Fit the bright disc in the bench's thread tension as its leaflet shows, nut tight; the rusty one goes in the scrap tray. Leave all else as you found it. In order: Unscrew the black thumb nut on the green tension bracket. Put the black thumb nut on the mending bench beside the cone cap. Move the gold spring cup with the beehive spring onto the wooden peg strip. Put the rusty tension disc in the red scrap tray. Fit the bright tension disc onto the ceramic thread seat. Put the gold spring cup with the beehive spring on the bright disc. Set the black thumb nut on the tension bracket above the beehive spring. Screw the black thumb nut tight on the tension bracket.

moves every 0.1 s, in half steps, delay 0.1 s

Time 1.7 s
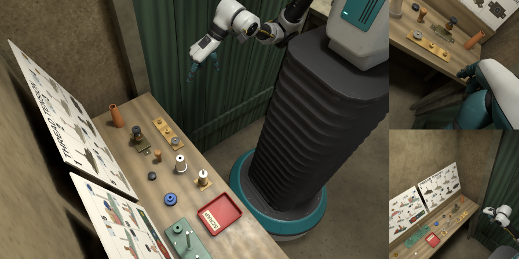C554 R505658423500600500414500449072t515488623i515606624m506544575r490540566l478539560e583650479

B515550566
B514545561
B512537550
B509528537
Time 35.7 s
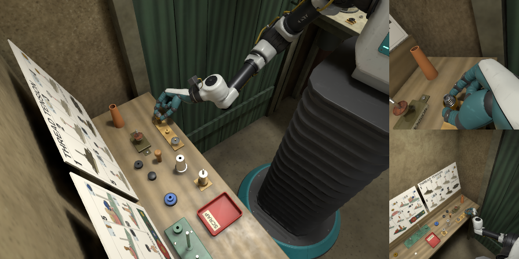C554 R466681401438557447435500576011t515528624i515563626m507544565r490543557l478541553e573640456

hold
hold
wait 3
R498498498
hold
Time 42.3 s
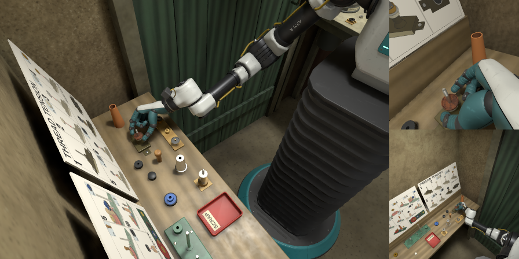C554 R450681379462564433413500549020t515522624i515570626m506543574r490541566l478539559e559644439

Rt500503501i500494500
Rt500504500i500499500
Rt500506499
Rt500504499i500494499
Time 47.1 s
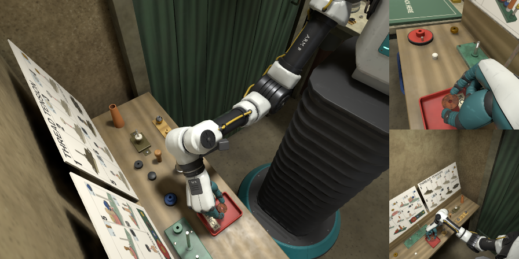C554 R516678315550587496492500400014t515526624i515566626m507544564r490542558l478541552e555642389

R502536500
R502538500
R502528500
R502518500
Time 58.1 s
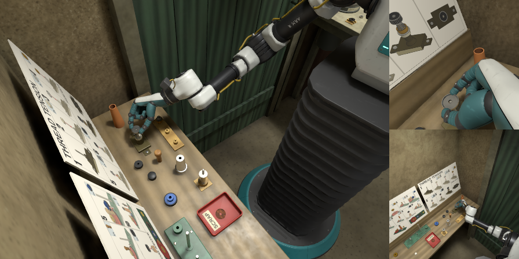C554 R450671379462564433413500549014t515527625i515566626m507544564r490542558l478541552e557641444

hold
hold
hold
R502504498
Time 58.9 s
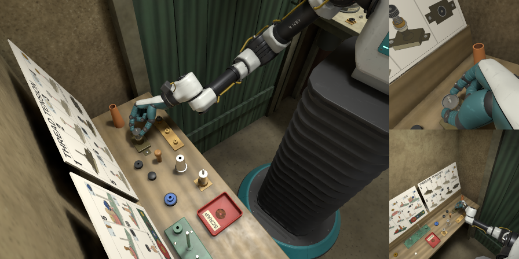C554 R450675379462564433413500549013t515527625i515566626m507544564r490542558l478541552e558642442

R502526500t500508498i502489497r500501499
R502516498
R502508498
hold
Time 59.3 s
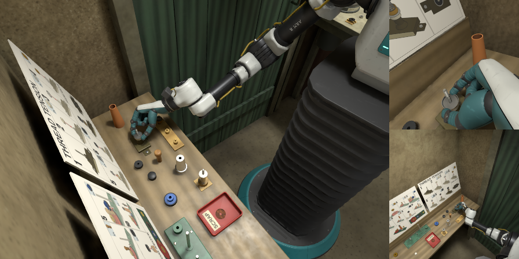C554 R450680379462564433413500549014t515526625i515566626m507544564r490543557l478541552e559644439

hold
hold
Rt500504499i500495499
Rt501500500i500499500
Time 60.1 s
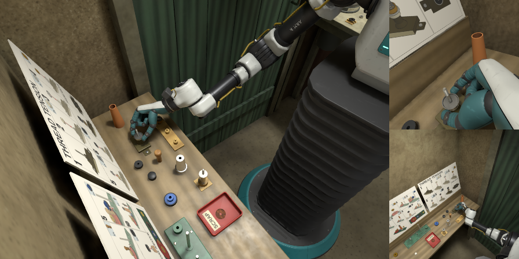C554 R450680379462564433413500549020t515522625i515571626m507544564r490543558l478541553e559644439

Ri500502500m500499507r500500504l500500503
Rt500501500i500499500m499500506r500498505l500500503
Rm499500504r500499505l501498503
Rl501498503
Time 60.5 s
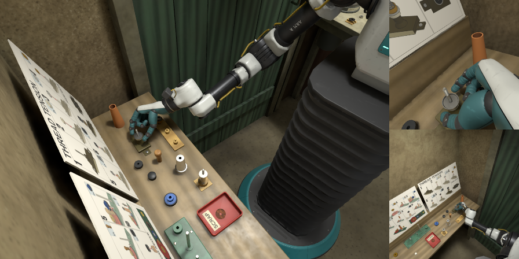C554 R450680379462564433413500549022t515521625i515572626m506543572r490541563l478541556e559644439

R502488500m500500502
R502476500l500500501
R502460500
R502448500
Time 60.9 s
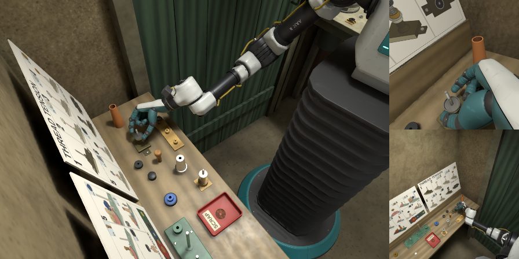C554 R450677379462564433413500549021t515522625i515572625m506543574r490540566l478539559e559643440

R511442512498504500500
R529444533496514503500
R545460552496522503500
R556480564495524503500
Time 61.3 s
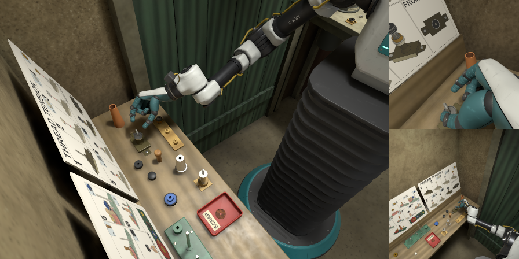C554 R455666386455563436418500557021t515522625i515572625m506543574r490540566l478539559e559637453

R556508566495526505500
R551536559495528505500
R537554542495526503500
R523564522495520503500
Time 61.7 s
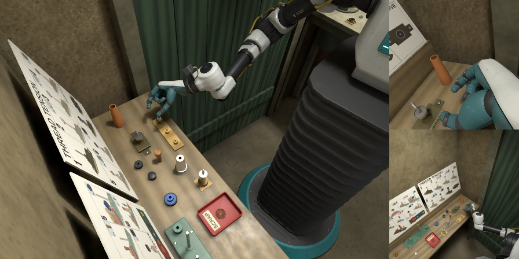C554 R464670398443559443429500571021t515522625i515572625m506543574r490540566l478539559e565634462

R512562508496512503500
R504550499
R500536498500502500500
R500526498
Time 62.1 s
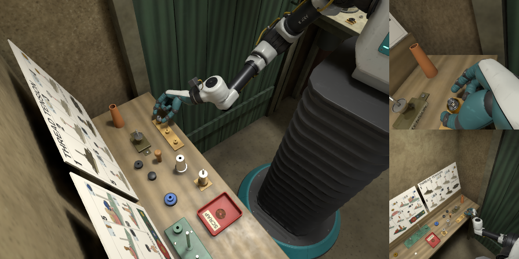C554 R466683400438557446435500576021t515522625i515572625m506543574r490540566l478539559e573641455

R502516498
hold
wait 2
R500498500t500505500i500495500
R498498500
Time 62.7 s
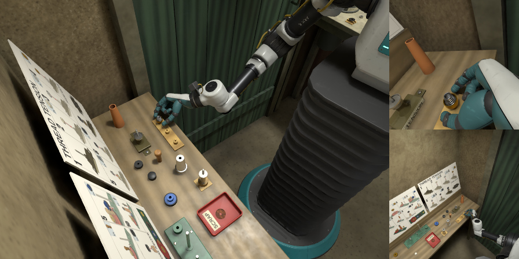C554 R466685400438557446435500576021t515522625i515572625m506543574r490540566l478539559e574642453

Rt500505500i500494500
R500498498t500505500i500494500
Rt500505500i500494500
Rt500502500i500496500
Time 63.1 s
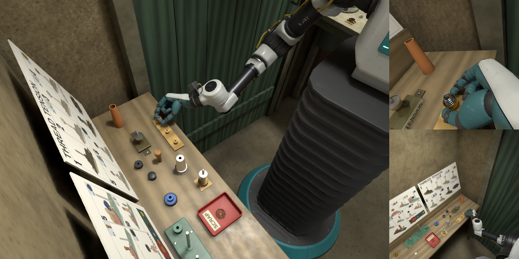C554 R466686401438557446435500576012t515528625i515565626m506543574r490540566l478539559e574642454

Rt500504499i500495499
R500496498t500507497i501492497m500500497r500500497l501500498
R500490498t500507498
R502480498t501510498i502491498m500500497r500500497l501501497
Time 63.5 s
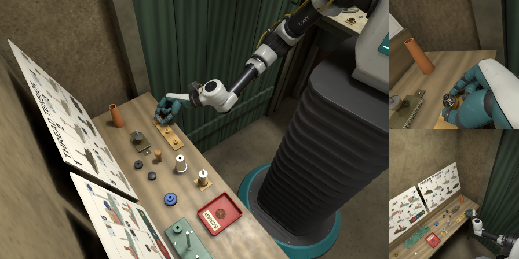C554 R465685401438557446435500576010t515528624i515564625m506544572r490540564l479539558e573642454

R502472498i501492498m500500497r500500497
R500462498t501509498m500500497l500500498
R495440493500492500500i501491498m500500497r500500497l500500498
R487422484502482500500
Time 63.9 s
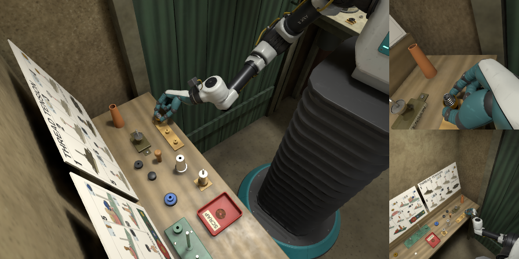C554 R465680401438557446435500576010t515529624i515564626m506544569r490540561l479540555e572640456

R472428463502474500500m500500497r500501498l500501498
R458442441500470500500
R447466429500470500500
R447486427500474502500m500501498r500501498l500501499
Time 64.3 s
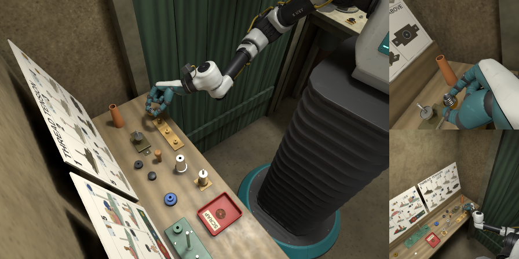C554 R459665392450557435421500561010t515529624i515564626m506544566r490541559l478541553e560634459

R457500439500480500500
R469506455500486500500
R483514477502492500500
R496518491
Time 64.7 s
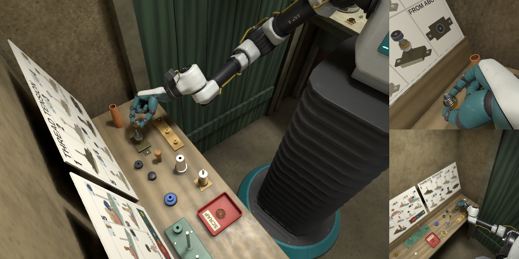C554 R450666380459557429413500550010t515529624i515564626m506545564r490542557l478542552e557639447

R502512498
hold
R502496498
hold
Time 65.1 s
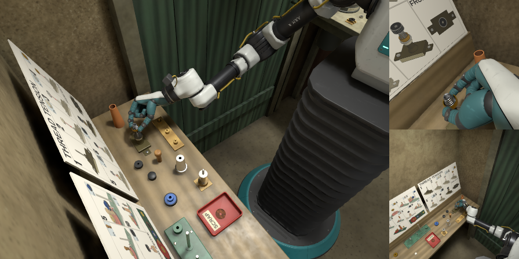C554 R450668379460558429413500549010t515529624i515564626m506545564r490542557l478542552e557640446

R502498498
R502502500
R502504500
R502504500
R502504500
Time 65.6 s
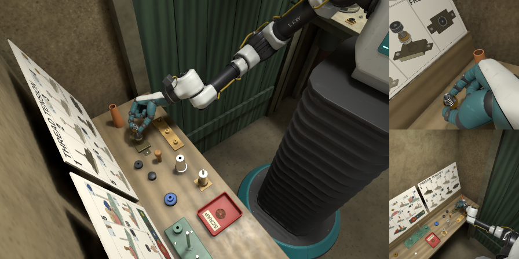C554 R450669379460558429413500549010t515529624i515564626m506545564r490542557l478542552e558640446

hold
hold
hold
R502504498
R502514498
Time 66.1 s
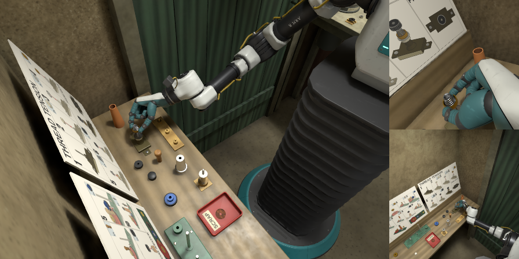C554 R450670380460558429413500549010t515529624i515564626m506545564r490542557l478542552e558641445

R502522498
R500528498
R500528500
R502522500
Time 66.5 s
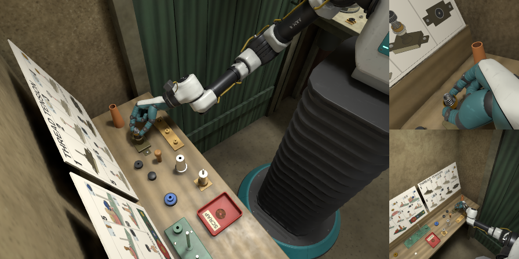C554 R450675379460558429413500549010t515529624i515564626m506545564r490542557l478542552e559642443

R502512500
hold
hold
hold
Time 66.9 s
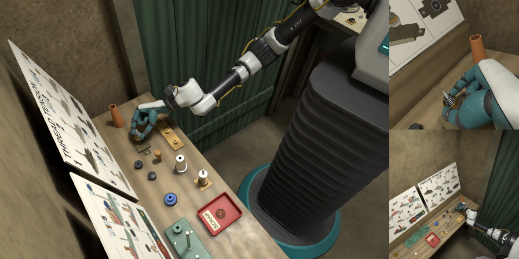C554 R450679379460558429413500549010t515529624i515564626m506545564r490542557l478542552e560643441

Rt501504499i501495499
Rt501500500i500499500
R502496498t500498500i500502500
Rt500496500i500504500
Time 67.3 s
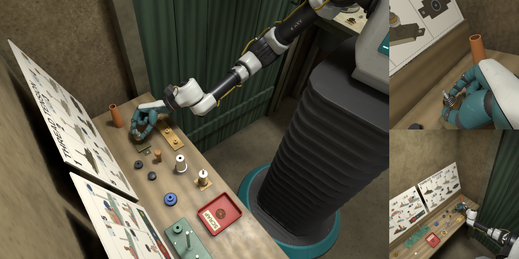C554 R450679380460558429413500549011t516528624i516565626m506545564r490542557l478542552e559643441

Rt500491500i500510499m500500502r500500502l500500502
Rt500493500i500508499m500498504l500498504
Rt500497500i500504500m500500506r500499506l500499503
Rm500500506r500500504l501498503
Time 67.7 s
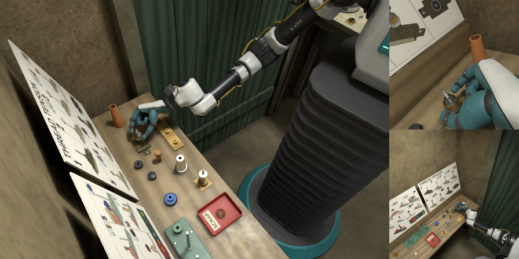C554 R450679379460558429413500549023t515520625i515574625m506544567r490542559l478540555e559643441

Rm500500506r500500503l501499503
Rr500500502l501499503
R502490500r500500502
R502478500l500500502
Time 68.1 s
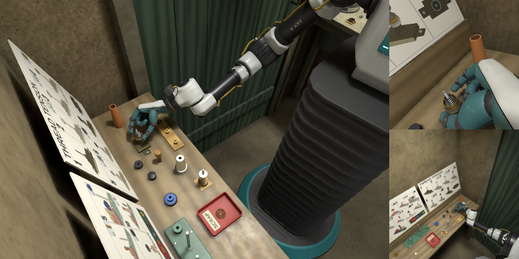C554 R450679379460558429413500550023t515521625i515573626m506543574r490541564l479539558e559643442

R502462500r500499501l500500501
R500448498r500499501
R501444496504492501500
R500448490515482503500
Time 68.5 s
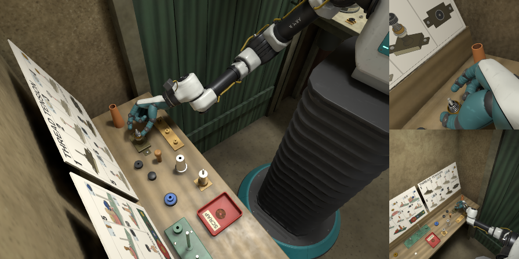C554 R450670379460558429413500549023t515521625i516573626m506543574r490540565l479539560e557640446

R500458482523474504500
R500466471525470503500
R499474465525470505500
R501482465525472505500
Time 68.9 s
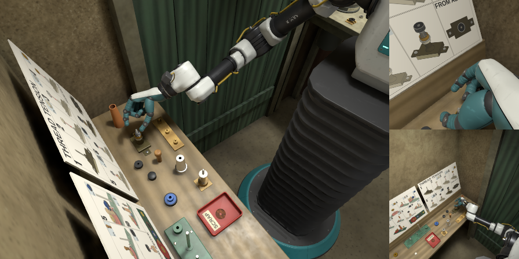C554 R450663376470567432406492533023t515521625i516573626m506543574r490540566l479539560e553637448

R501486465525472503500
R501490465525470503500
R501494465525470503500
R501498465525470503500
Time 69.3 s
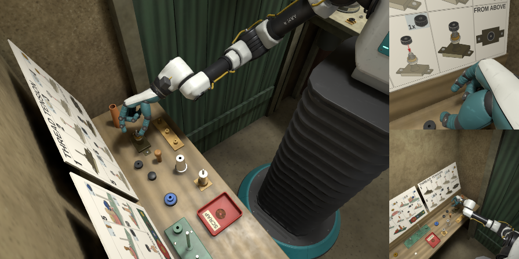C554 R450661369482578440402486510023t515521625i516573626m506543574r490540566l479539560e549637442

R502500467523472504500
R502504469524472505500
R502510471525470505500
R503514473525470505500
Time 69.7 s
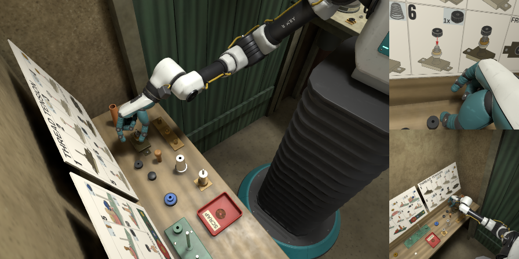C554 R450663362493588454403483483023t515521625i516573626m506543574r490540566l479539560e544638431

R504518477525472503500
R502522481525472503500
R501524484525470505500
R501526485525470505500
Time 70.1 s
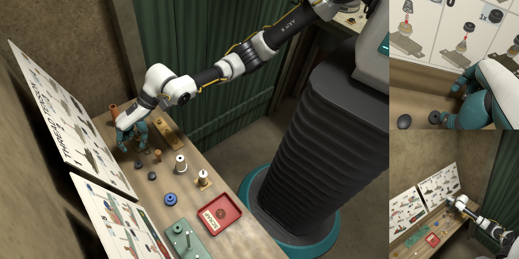C554 R451667358499595468408486462023t515521625i516573626m506543574r490540566l479539560e542638424

R504528487525472503500
R504530489523472504500
R502532489524472505500
R502534491525472505500
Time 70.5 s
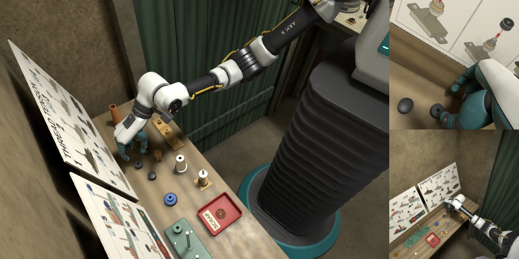C554 R451676356501599488421493439023t515521625i516573626m506543574r490540566l479539560e539637413

R503532493519478502500
R504528497511488502500
R504518501
hold
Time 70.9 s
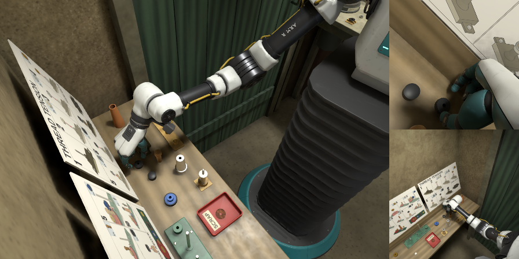C554 R451682355500600500430500429023t515521625i516573626m506543574r490540566l479539560e538636408

hold
R502496500
hold
hold
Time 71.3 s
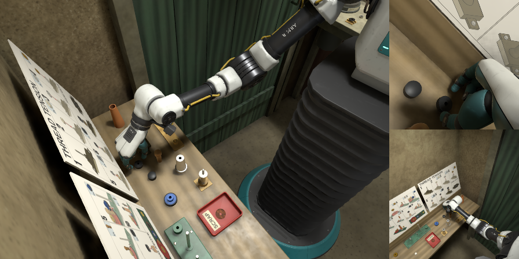C554 R451684355500600500430500429023t515521625i516573626m506543574r490540566l479539560e539636408

R502508502
R502518502
R504522501
R502514500
R504506501
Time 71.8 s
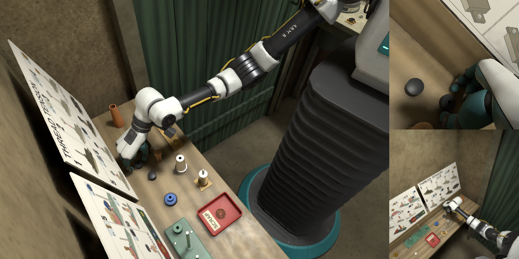C554 R451688355500600500430500429023t515521625i516573626m506543574r490540566l479539560e539636407

hold
hold
R502496500
hold
Rt500505500i500493500
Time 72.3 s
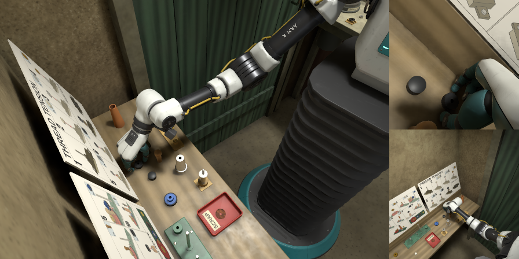C554 R451689355500600500430500429023t515521625i516573626m506543574r490540566l479539560e539637407

hold
Rt500505500i500493500
Rt500505500i500493500
Ri500493500
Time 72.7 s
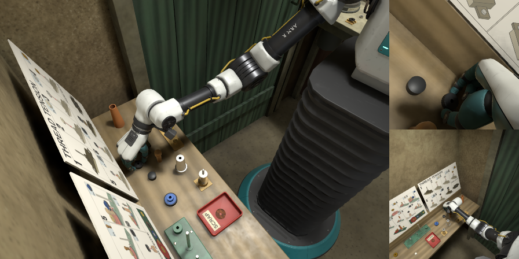C554 R451689355500600500430500429014t516526625i516566626m507543574r490540566l479539560e539637407

Rt500502499i500495498
Rt500507498i501492497m500500499r500500499l500500499
Rt501512497i502489496m500500497r500500497l501500497
R502494500t501514497i502489497
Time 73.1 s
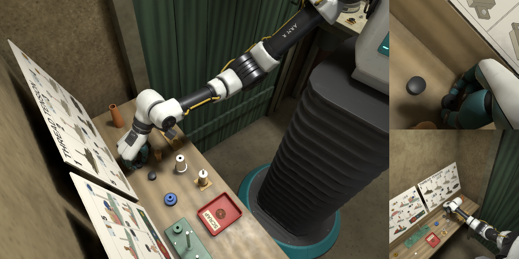C554 R451689355500600500430500429013t515526624i515563625m507544573r490540564l479539558e539637407

R502476500m500500497r500500497l501501497
R502456500500496500500m500500497r500500497l501500497
R504446501500484500500i501488497m500500497l500500498
R503442504500472500500t501512497m500500497r500500497l500500498
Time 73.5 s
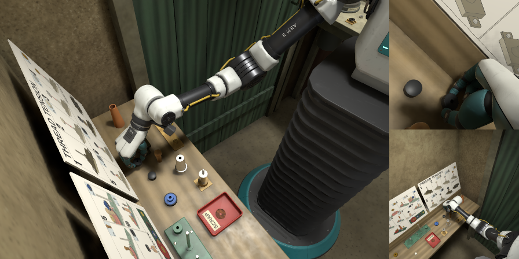C554 R451683355500600500432500427012t515527625i516564626m507544569r490540561l479539555e539636408

R501444506500466500500
R502450508500464500500i502488496m500500497r500501497l500501498
R502454508500464500500
R502454512500464500500m500500497l500501498
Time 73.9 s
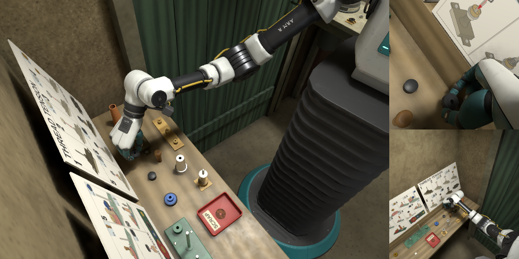C554 R450673357499600500452500412012t515527624i515564626m507544566r491541558l479540553e533632411

R504458518500464500500r499501499
R502462522500464498500
R499468527500464498500m500501499r499501499l500501499
R498474533500464500500
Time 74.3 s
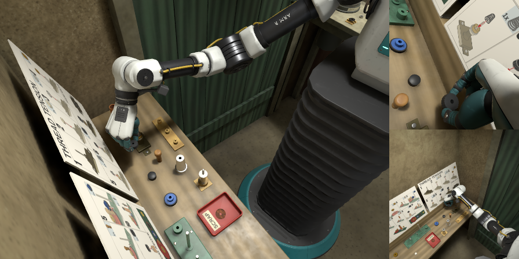C554 R450664361500600500481500402012t515527624i515564625m507544563r490542556l478541551e526624414

R501482536500464500500
R500490541500464500500
R500496543500464500500
R499498545500466500500
